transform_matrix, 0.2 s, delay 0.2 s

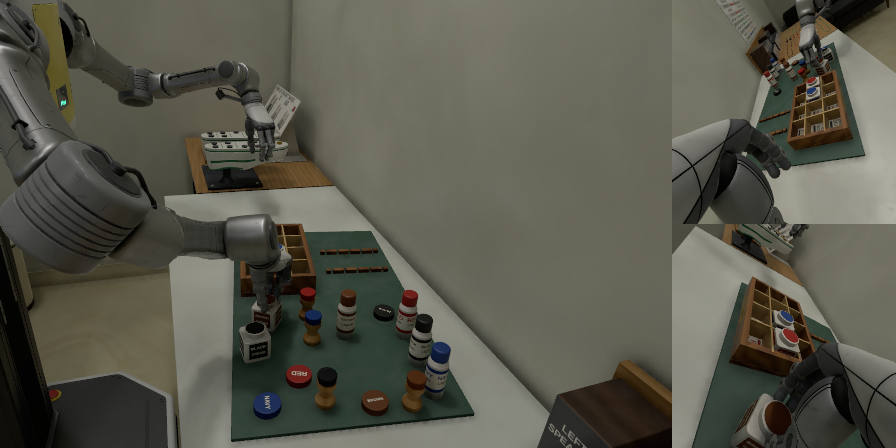R 485 -260 73, 2 2 -100, 56 83 3, 33, tips 14 25 134, 26 75 136, 7 73 135, -11 43 71. L 573 309 211, 0 0 -100, -34 94 0, 60, tips 12 -13 134, 26 -89 136, 7 -89 135, -11 -44 71. Base. Camera 310 -1050 636, 33 84 -43, 94 -34 7
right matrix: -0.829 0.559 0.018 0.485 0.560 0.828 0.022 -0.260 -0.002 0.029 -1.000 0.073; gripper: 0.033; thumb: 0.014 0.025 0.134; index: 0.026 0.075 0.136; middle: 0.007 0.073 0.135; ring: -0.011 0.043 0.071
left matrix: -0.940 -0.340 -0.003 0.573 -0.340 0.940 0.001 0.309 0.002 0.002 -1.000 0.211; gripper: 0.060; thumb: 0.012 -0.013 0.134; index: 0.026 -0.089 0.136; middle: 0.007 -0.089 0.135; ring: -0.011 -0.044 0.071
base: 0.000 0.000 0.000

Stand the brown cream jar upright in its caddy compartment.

right matrix: -0.824 0.567 0.016 0.485 0.567 0.823 0.022 -0.258 -0.001 0.027 -1.000 0.103; gripper: 0.016; thumb: 0.016 0.040 0.131; index: 0.025 0.067 0.134; middle: 0.007 0.065 0.133; ring: -0.011 0.043 0.065
left matrix: -0.940 -0.340 -0.003 0.573 -0.340 0.940 0.000 0.309 0.003 0.001 -1.000 0.211; thumb: 0.013 -0.013 0.134; index: 0.026 -0.089 0.135; ring: -0.011 -0.044 0.072
